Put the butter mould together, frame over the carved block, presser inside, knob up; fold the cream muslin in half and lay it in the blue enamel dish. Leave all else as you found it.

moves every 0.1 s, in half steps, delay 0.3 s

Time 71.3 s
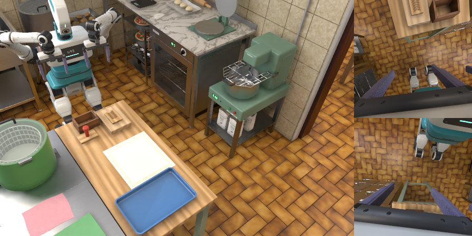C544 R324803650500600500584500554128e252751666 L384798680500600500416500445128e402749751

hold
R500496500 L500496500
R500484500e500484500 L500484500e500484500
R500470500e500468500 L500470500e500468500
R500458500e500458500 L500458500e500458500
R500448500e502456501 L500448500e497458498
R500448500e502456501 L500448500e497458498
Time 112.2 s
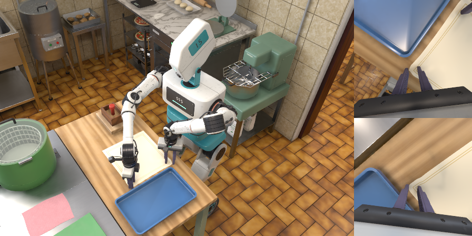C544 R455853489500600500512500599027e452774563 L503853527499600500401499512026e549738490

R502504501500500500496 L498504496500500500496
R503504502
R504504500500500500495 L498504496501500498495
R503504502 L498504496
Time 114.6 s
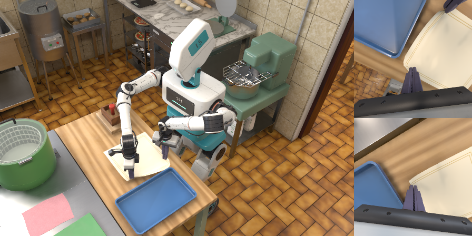C544 R454845497500600500495500600002e444765570 L496845530499600501404499529000e548738491

hold
hold
R500500500
R499498502 L501500498500502500512
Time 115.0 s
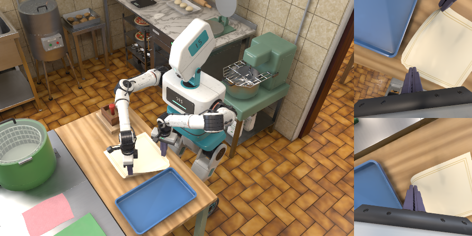C544 R453842499500600500490500600001e441762573 L495842531499600502406498534000e548737491

R496486510 L507496493498506499500
R491474518 L514492485498512499526
R490466524 L519490481498514499500
R490466524 L520492479498514499533
R490466524 L517492480498514499500e526496492
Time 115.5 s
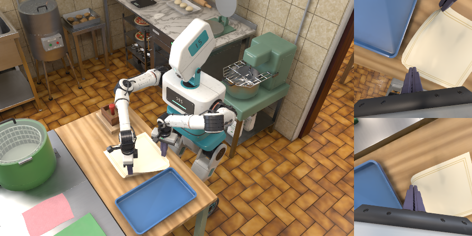C544 R453841500500600500491500600001e441761573 L495842531499600502407498536000e549737491

R490466524 L518490478498516499511e528496493
R491468523 L519490481498514499500
R493474519 L516494486498512499500
R495486511 L508496491
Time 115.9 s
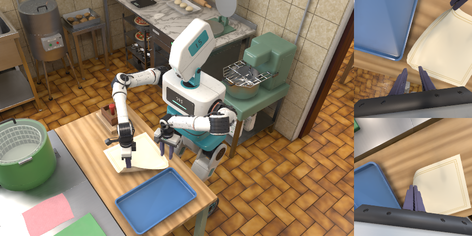C544 R451833505500600499490501600001e437756579 L499840526499600501411499545039e555738488

R498496503
hold
hold
L493506496500508500497
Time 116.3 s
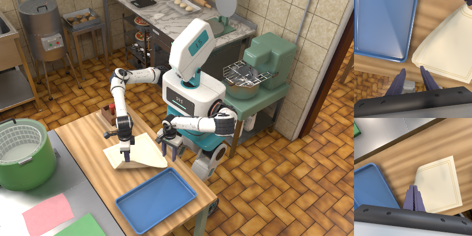C544 R449828509500600499491501600001e435752583 L502838523500600500415500553050e559738487

L485510491500518500493
L478514486500524500500
L475516483500528500490
L475516483500530500500
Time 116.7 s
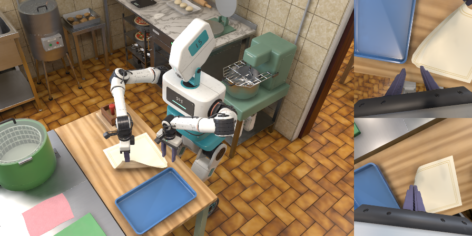C544 R449828509500600500491500600001e435752583 L501839522500600500417500556050e559738487

L475516483500528500500
L480512487499522502500
L486508492499516502500
L493504496
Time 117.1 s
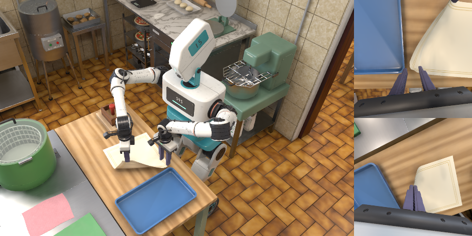C544 R449828509500600500491500600001e435752583 L496842519500600500431500573039e555743485

L497502498500502500497
L500500500500500500497
hold
L500500500500500500497
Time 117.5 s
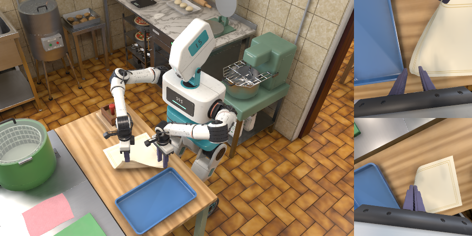C544 R449828509500600500491500600001e435752583 L494843517500600500439500579039e553745484

hold
hold
hold
L503524502e493502500
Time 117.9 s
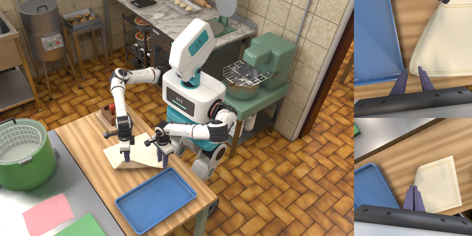C544 R449828509500600500491500600001e435752583 L493843517500600500439500579036e553745484

L507548504e481512500
L505550503
L502538501
L502520501
hold
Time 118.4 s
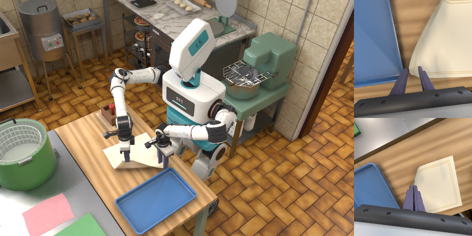C544 R449828509500600500491500600001e435752583 L494849518500600500439500579036e551746484

hold
L502504501500500500496
hold
hold
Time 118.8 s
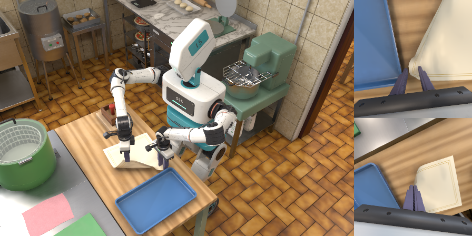C544 R449828509500600500491500600001e435752582 L494853518500600500439500579036e550749483

hold
hold
hold
L503504499499502497495
L499504502
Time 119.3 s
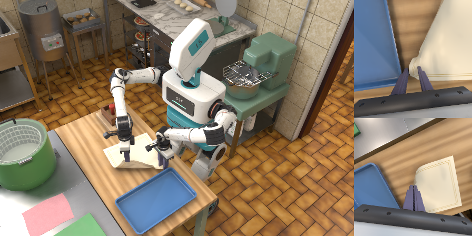C544 R449828509500600500491500600001e435752583 L494853518499600500439499579032e550749483

L497504505500500500490
L496506507
L497504505498500499497
L497504505
